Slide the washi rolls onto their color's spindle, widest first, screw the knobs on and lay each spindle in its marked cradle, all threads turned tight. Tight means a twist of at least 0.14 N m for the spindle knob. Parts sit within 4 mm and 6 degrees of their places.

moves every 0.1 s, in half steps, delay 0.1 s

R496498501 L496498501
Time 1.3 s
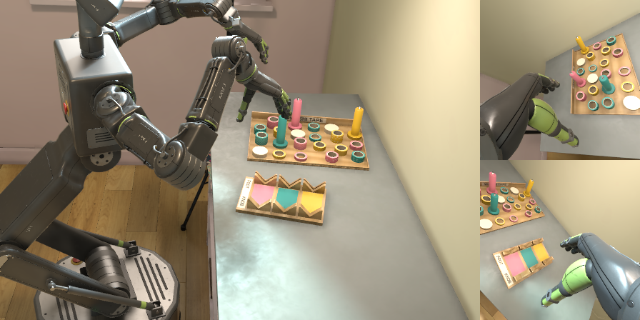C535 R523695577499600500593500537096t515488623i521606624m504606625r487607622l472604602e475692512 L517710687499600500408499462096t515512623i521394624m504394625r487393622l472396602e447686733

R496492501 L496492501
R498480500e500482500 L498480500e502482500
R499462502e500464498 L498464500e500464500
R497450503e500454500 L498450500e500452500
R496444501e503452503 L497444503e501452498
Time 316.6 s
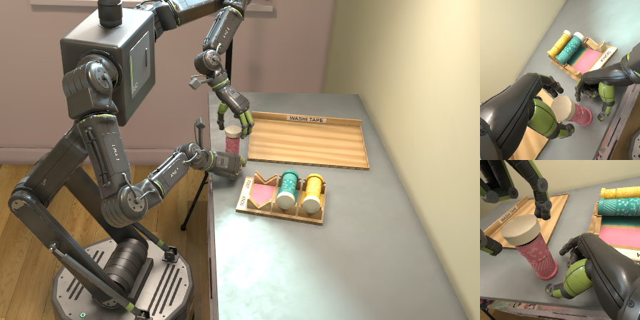C535 R506772630510567573599500486043t515507625i515586625m506544574r490540566l478539560e440737531 L506746639500600500413501550064t515493624i524414625m506414625r490460563l478461558e506658715

R499500506496500501500 L498498500500486502500r500500502
R502502518492500502500 L498498500500460502500l500500501e510494455
R502506524492500500500 L500498500500432500500
R501506522 L501498498500412500500e522516411
R501506520498500500500 L500498498500398500500
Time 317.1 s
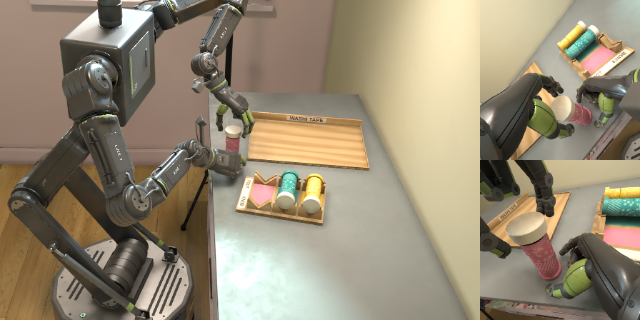C535 R507773633510570571599500486043t515507625i515586625m506544574r490540566l478539560e442739534 L507746639500600500403500524064t515493624i524414625m506414625r490460566l479461560e507652702

R501506520 L500496498502394500500e513524415
R500504516 L500498498502394500500
L500496500500394500500
L498496500500414500500e504520464
L496500499500446502500e491482463
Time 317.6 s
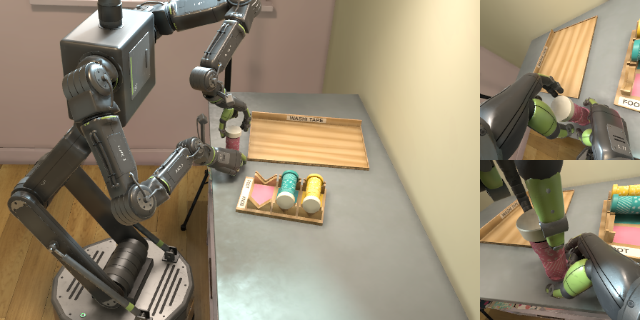C535 R507775637510571570599500486043t515507625i515586625m506544574r490540566l478539560e444741539 L507745639500600500426500433064t515493624i524414625m506414625r490460566l479461560e511659682

L496500499500468502500e455408430
L499498502500474500500e430382414
L500494502500474498500e439418432
L500496500500480500500e467466465
R500500502
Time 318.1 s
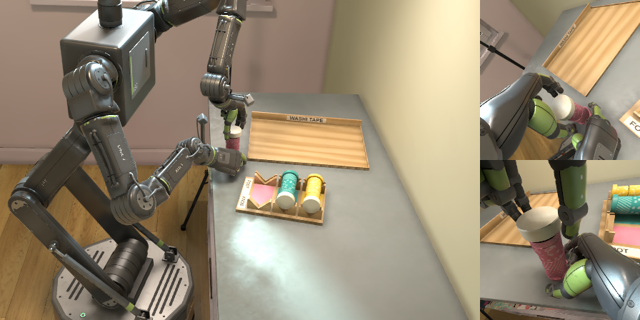C535 R507775637510571570599500486043t515507625i515586625m506544574r490540566l478539560e444741539 L507745638501600500457500410064t515493624i524414625m506414625r490460566l479461560e498640664

hold
hold
hold
hold
R500500502t501506500i500492500 L497498507t500493500i500507500m500507500
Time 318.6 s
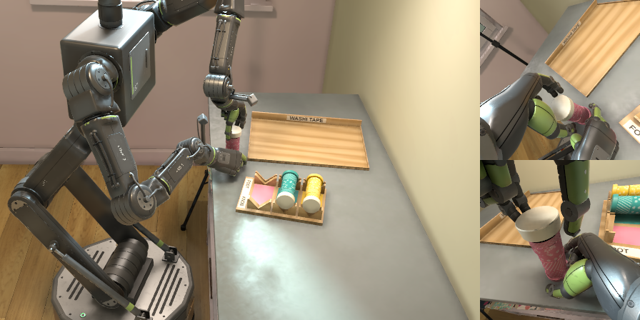C535 R507775637510571570599500486043t515507625i515586625m506544574r490540566l478539560e444741539 L507745639500600500459500409064t515493624i524414625m506414625r490460566l479461560e498640664

R502502501t501511500i500487500 L496498511t500488500i500512500m500512500e497492503
Rt500511500i500488500 Lt500488500i500512500m500512500
Rt500510500i500495500 Lt500490500i500505500m500505500
Rt500503499i501495499m500500499l501500499 Lt501497499m500502499
R500500500t501514498i502483497m500500497r500500497l501501498 Lt501485498i499507499m500507498r500500498l500500498
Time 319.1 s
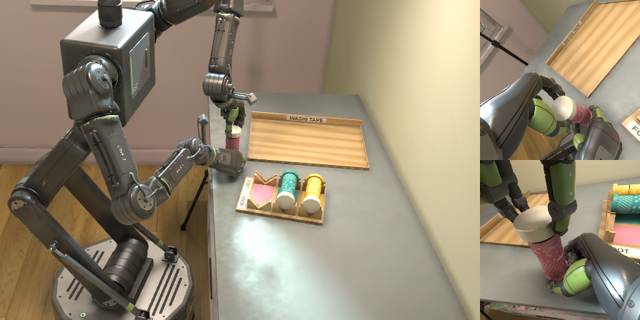C535 R507775637510571570599500486031t515515625i515577626m506544574r490540566l478539560e444741539 L507745640500600500459500409046t515484625i524423626m506423626r490460566l479461560e498639664

Rt501525494i503472493l501500497 L499498502t502474494i498513498m500513496r500500497
Rt501529493i503471492m500500497r500500497l501500497 Lt502471493i498515497m499515496l501500497
Rt501532492i503470491m500500497r500500497l501500497 Lt503469492i498517497m499517495r500500497
Rt502531492m500500497r500500497 L499498502498504500500r500500497l501499498
Rm500500497r500500497l500500498 L499498502500526500500l501500498e513508522
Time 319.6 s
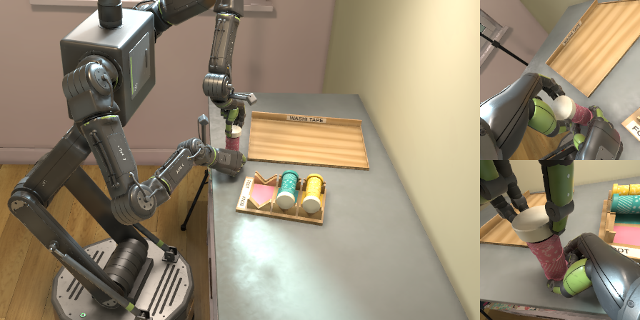C535 R508775637510571570599500486029t515515624i515575625m506544570r490540562l479539556e444741539 L507746640500600500459500409043t515483624i524425626m506425625r490460562l479460557e498639664

Rm500500497r500500497l500500498 L498498500500554500500r500500497l500500498e529524545
L498498500500582500500e543540570
Rm500500497r500501497l500501498 L499498502500600500500t501469491r500500497l500500498e547554594
L498498500500604498500e543564613
Rm500500497 L498498500498606499500r499499498l500499498e520546610
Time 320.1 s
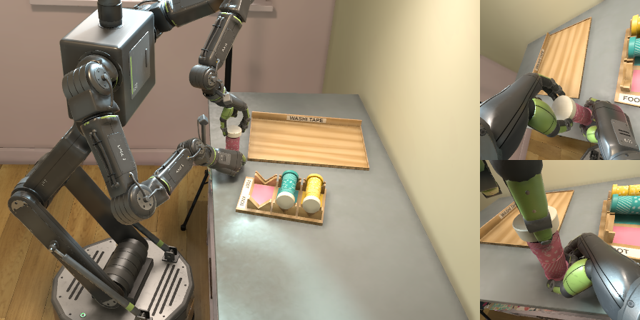C535 R508775637510571570599500486029t516515624i514575625m506544565r490540558l479540553e444741539 L507746640499600501411500455043t516483624i524425626m505425625r491460558l479460554e506647679

Rm500501498r500501499l500501499 L498498500500606498500
L496498501500608500500e490530632
L496498499500610500500t500470492r500499499l500499499e479538647
Rt501531492r499501499l500501499 L499498502500608498500
L496498501500606498500e457476580
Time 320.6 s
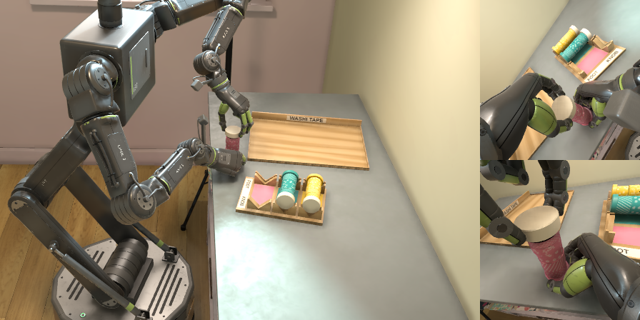C535 R508775637510571570599500486030t516515624i514575625m506545563r490541557l478541551e444741539 L507746639500600500414500550043t516483624i524425626m505425625r490459557l478459552e506657712

L496498499500602500500r500498499
R498500500500500500500 L498498499500574500500
L500498500500544500500e488468493
L500498500500530502500e495478487
L498498500500526502500e497488495
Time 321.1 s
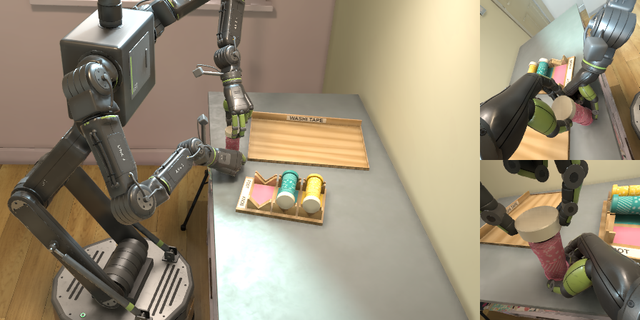C535 R508775637510571570599500486030t515515624i514575625m506545563r490542556l478542551e444742539 L506746640501600500465500594043t515483624i524425626m505425625r490457556l478458551e499648721

L499498502500524500500e498498500
L499498502500524500500e500500502
L498498500500526500500t500470492m501515495e501500498
L500498498502526500500e503504497
L498498499501528498500
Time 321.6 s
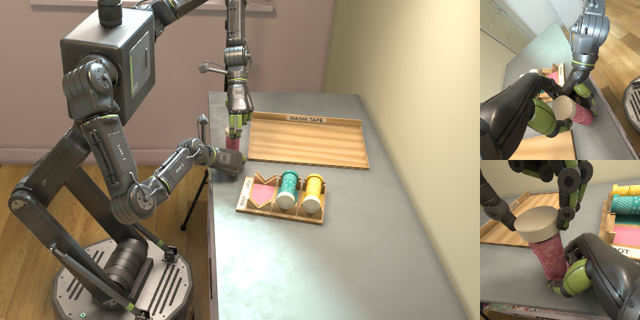C535 R508775638510571570599500486030t515515624i514575625m506545563r490542556l478542551e444741539 L507746640500600500490500600043t514483624i524425626m506425625r490457556l478458551e499648721

L498498499500540498500
L498498500500548500500e509608555
L499498504500552500500e508598535
L499498502500558498500e511580512
Rt500531492r500501500 L498498500501578498500e523574482
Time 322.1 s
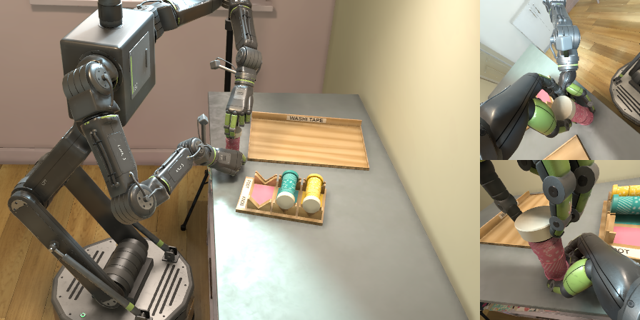C535 R508775638510571570599500486030t516515624i514575625m506545563r490542556l478542551e444741539 L507746640500600500528500596043t514483624i524425626m506424625r490457556l478458551e501666730

L498498500502598500500
L500498500502608500500
L500498500501610498500e538512417
L498498500501608498500
L498498500501604498500e528496409
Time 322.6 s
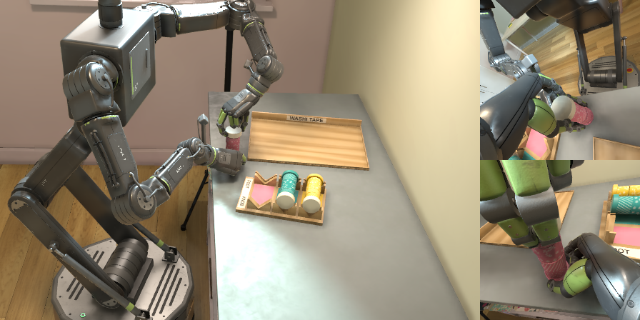C535 R508775638510571570599500486030t515515624i514575625m506545563r490543556l478542551e444742539 L507746640500600499593500536043t514483624i524425626m506424625r490457556l478458551e509679717

L500498500501588498500
L500498500501568498500t501478496i499511498m500511497
L498498500501538498500t500494499i500503499m500503499
Lt500501500i500499500m500499500
Lt500503500i500496500m500496500
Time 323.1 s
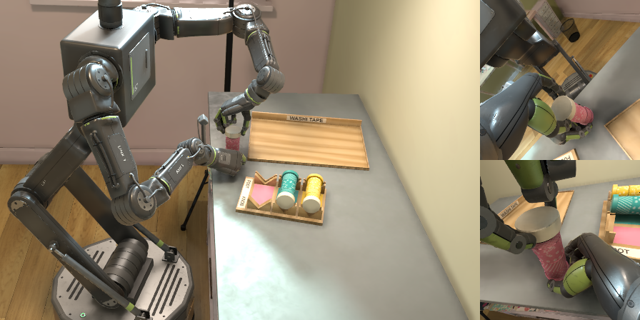C535 R508775637510571570599500486030t515515624i514575625m506545563r490543556l478542551e444742539 L506746640500600500597500476046t514485624i525424625m506424625r490457556l478458551e513680700

Lt500505500i499494500m500495500
Lt501509500i499489500m500489500r500501502l500502504
L498498500500500500500t501506500i499493500m500494500r500502506l500501503
Lt501503500i500497500r500502504l501502506
Lt500499500r500501506l501501504
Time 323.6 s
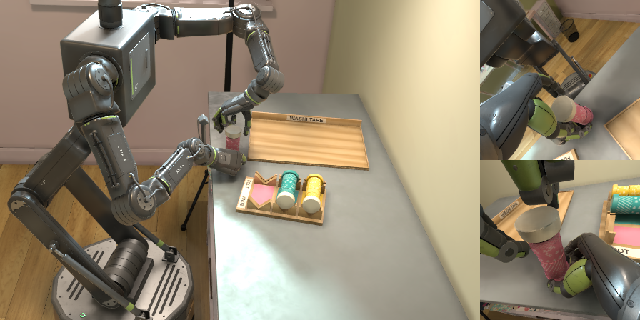C535 R508775637510571570599500486030t515515624i514575625m506545563r490543556l478542551e444742539 L507746640500600500597500476063t514493624i524414626m507414626r490459559l478460554e513680700

Lt500499500r500501505l501501504
Rt499530492 L498498500500494500500r500501505
L498498500500470500500r500500502e496494519
L498498500500442500500r500500501l500500501
L499498502500416500500
